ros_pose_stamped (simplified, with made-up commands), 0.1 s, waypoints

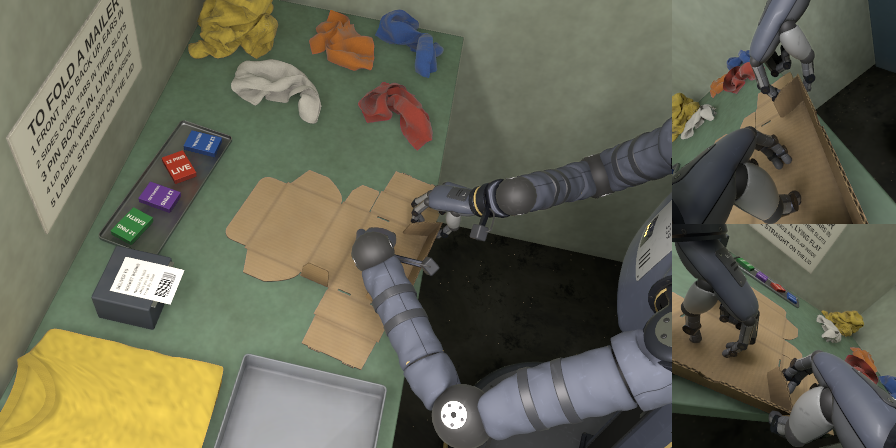R 472 -90 44, 15 2 -99, 97 -18 15, 31, tips 15 26 123, 23 73 125, 6 72 124, -9 40 64, -21 39 58. L 537 31 17, 0 1 -100, -16 99 1, 35, tips 15 -22 124, 24 -72 125, 6 -73 125, -10 -40 66, -21 -39 60. Base. Camera 397 848 1246, 17 -58 -80, -92 -38 7
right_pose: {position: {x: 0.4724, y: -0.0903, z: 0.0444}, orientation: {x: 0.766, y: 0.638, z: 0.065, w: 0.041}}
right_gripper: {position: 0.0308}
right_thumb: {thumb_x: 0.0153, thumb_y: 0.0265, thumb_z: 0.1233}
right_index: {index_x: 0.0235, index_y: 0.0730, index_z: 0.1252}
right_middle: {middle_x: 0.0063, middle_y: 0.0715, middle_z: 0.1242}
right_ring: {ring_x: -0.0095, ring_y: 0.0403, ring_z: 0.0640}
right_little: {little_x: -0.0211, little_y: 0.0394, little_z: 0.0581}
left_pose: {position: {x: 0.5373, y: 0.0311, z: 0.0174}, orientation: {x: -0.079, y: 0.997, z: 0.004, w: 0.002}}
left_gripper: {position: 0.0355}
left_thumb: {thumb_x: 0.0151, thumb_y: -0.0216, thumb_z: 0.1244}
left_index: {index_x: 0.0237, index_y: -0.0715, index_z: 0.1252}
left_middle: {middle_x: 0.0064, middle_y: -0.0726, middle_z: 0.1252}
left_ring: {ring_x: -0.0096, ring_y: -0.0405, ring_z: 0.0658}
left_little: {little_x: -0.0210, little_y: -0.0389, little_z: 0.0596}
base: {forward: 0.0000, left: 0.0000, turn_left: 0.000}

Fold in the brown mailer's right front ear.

right_pose: {position: {x: 0.4776, y: -0.0887, z: 0.0443}, orientation: {x: 0.764, y: 0.642, z: 0.055, w: 0.027}}
right_gripper: {position: 0.0080}
right_thumb: {thumb_x: 0.0173, thumb_y: 0.0425, thumb_z: 0.1183}
right_index: {index_x: 0.0225, index_y: 0.0640, index_z: 0.1232}
right_middle: {middle_x: 0.0063, middle_y: 0.0645, middle_z: 0.1221}
right_ring: {ring_x: -0.0095, ring_y: 0.0403, ring_z: 0.0610}
right_little: {little_x: -0.0205, little_y: 0.0394, little_z: 0.0562}
left_pose: {position: {x: 0.5367, y: 0.0350, z: 0.0004}, orientation: {x: -0.087, y: 0.996, z: 0.019, w: -0.002}}
left_gripper: {position: 0.0424}
left_thumb: {thumb_x: 0.0141, thumb_y: -0.0201, thumb_z: 0.1247}
left_index: {index_x: 0.0247, index_y: -0.0806, index_z: 0.1265}
left_middle: {middle_x: 0.0064, middle_y: -0.0755, middle_z: 0.1270}
left_little: {little_x: -0.0208, little_y: -0.0388, little_z: 0.0597}
